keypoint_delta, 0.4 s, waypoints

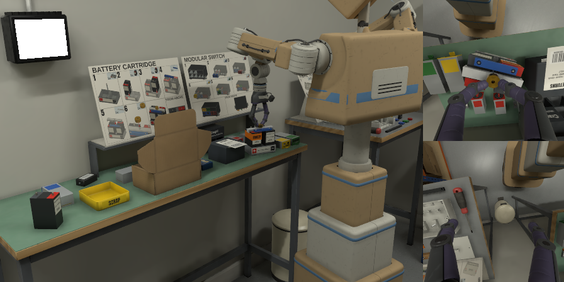R 701 425 2075, 0 100 0, -85 0 -52, 126, tips 0 -74 146, 0 74 147. L 204 468 1850, 0 100 1, -79 0 -62, 16, tips 0 16 145, 0 -17 146. Base. Camera 602, -1 28 96, 100 2 0

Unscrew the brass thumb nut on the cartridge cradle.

R500500500 L501500498528500500471501498t500462475i500551457 B500500500
